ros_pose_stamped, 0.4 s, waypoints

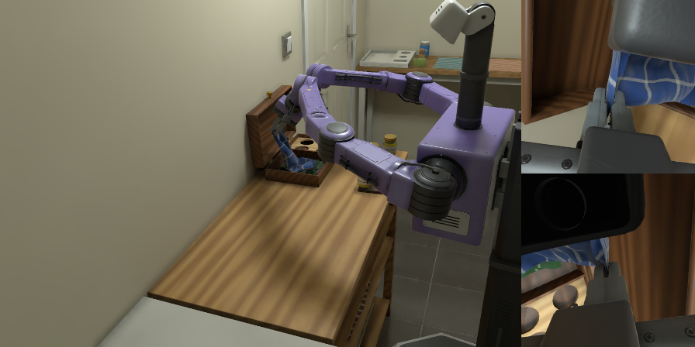R 704 -216 986, 59 15 -80, 79 13 60, 3. L 688 -114 990, 61 -7 -79, -79 -13 -60, 9. Base. Camera -166 1277 1642, 50 -74 -45, -85 -53 -7
right_pose: {position: {x: 0.7041, y: -0.2157, z: 0.9859}, orientation: {x: 0.606, y: 0.728, z: 0.259, w: 0.186}}
right_gripper: {position: 0.0035}
left_pose: {position: {x: 0.6876, y: -0.1144, z: 0.9902}, orientation: {x: -0.702, y: 0.633, z: -0.266, w: 0.190}}
left_gripper: {position: 0.0088}
base: {forward: 0.0000, left: 0.0000, turn_left: 0.000}

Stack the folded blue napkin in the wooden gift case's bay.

right_pose: {position: {x: 0.6597, y: -0.2302, z: 0.9316}, orientation: {x: 0.606, y: 0.771, z: 0.167, w: 0.102}}
right_gripper: {position: 0.0000}
left_pose: {position: {x: 0.6368, y: -0.1310, z: 0.9306}, orientation: {x: -0.755, y: 0.622, z: -0.180, w: 0.104}}
left_gripper: {position: 0.0047}
